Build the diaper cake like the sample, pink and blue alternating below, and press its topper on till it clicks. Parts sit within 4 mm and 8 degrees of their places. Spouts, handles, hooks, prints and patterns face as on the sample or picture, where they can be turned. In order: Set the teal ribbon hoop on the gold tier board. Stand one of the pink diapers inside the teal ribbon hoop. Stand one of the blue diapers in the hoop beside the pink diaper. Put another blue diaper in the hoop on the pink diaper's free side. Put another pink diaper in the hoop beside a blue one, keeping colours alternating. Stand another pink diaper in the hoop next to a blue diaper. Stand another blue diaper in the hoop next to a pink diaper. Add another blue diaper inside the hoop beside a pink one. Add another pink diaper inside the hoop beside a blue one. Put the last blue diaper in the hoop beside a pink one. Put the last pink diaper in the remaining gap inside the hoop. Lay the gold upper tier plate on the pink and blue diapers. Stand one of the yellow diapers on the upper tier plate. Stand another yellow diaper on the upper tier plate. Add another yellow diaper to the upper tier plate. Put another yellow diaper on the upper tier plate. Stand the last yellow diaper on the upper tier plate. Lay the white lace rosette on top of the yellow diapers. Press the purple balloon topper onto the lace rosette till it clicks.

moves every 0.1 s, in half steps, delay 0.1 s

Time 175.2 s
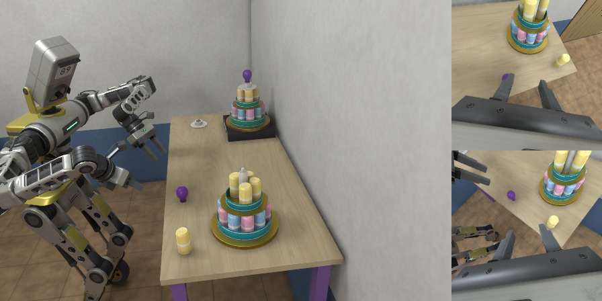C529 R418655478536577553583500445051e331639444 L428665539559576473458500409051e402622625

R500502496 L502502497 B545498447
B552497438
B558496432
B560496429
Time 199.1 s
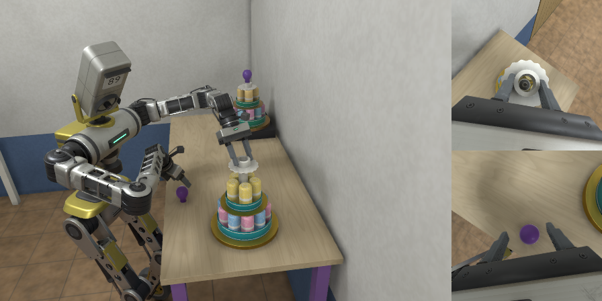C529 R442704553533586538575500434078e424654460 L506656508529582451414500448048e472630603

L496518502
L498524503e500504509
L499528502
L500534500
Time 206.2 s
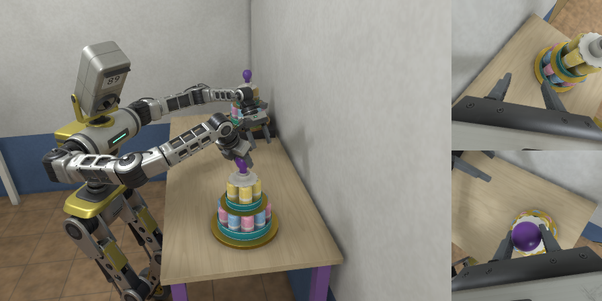C529 R506658511533586538575500434050e425631462 L527667560530582451414501449062e461639636

R501534498
R503536499
hold
hold
R503540499
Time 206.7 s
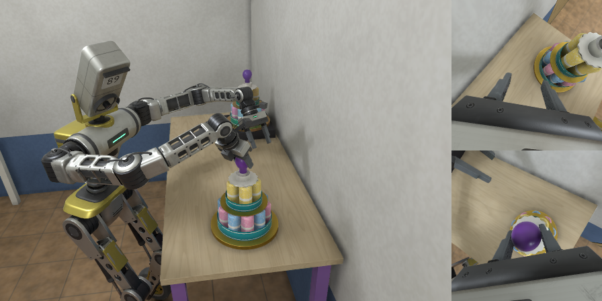C529 R506658511534586539575500434050e425631462 L526667560530582451414501449062e460639636

R503542499
R502546497
R502550497
R502554497
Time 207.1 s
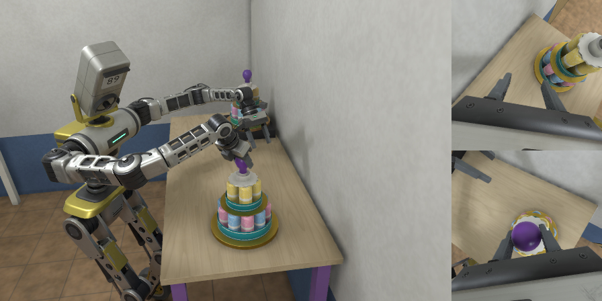C529 R506658511534585539575500434050e425632461 L526667560530582451414501448062e460639636

R502556497
hold
R502558497
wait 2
R502542497
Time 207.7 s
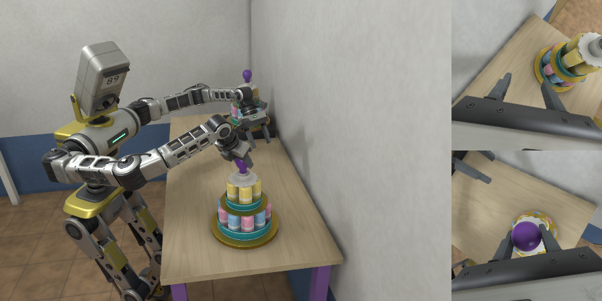C529 R506658511535585540575500434050e425632461 L526667560530582451414501449062e460639636

R502526497
R501514498
R501504498
R501500498
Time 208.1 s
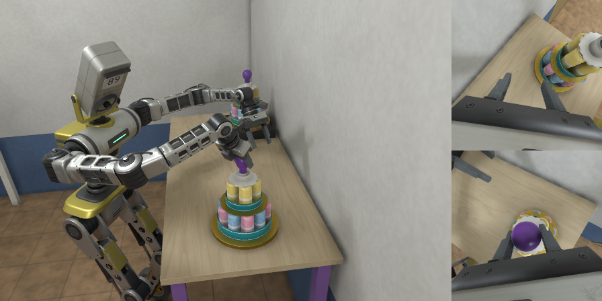C529 R507658511533586538575500434050e425631462 L527668560530582451414501449062e460639636

R501496498
hold
hold
hold
R501498498502500504515
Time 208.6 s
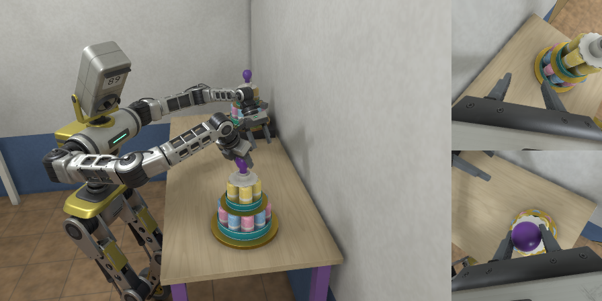C529 R507658511533587537575500434050e425631463 L527668560530582451414501449062e461639636

hold
R500486500
R499472502
R497456501500500500500
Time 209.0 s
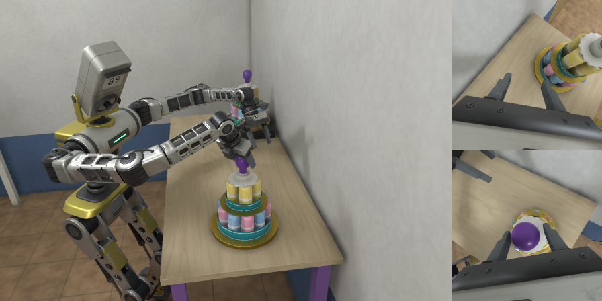C529 R507656511531587538575502434065e426630463 L527668560530582451414501449062e461639636

R494448499
R478448490
R459452479500500500515
R441456466
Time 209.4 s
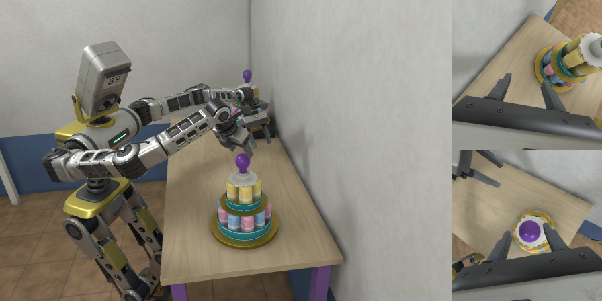C529 R503645510531587538575501434065e425624464 L527668560530582451414500449062e461639636

R428460461
R421466460
R425472462
R437480469
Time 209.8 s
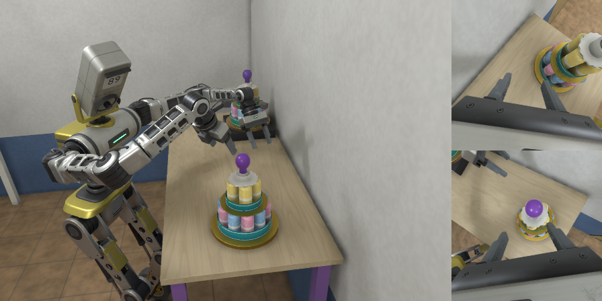C529 R488637501532587538575501434080e416622449 L527668560530582451414500449062e461639636

R453486478
R469490485
R481494489
R491498495
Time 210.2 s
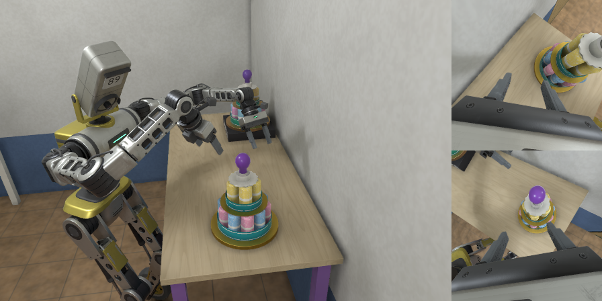C529 R478634497532587538575501434080e409622441 L527668560530582451414501449062e461639636

hold
hold
hold
hold
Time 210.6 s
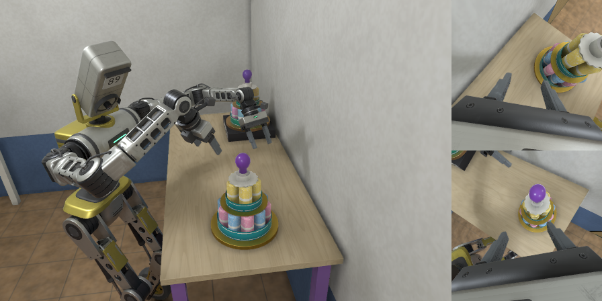C529 R478633496532587538575501434080e409622440 L527668560530582451414501449062e461639636

hold
hold
hold
hold
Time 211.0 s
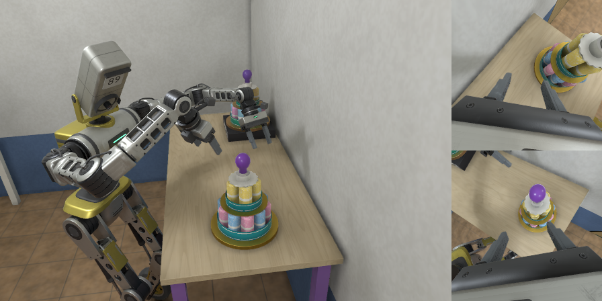C529 R478633496532587538575501434080e409622440 L527668560530582451414501449062e461639636

done
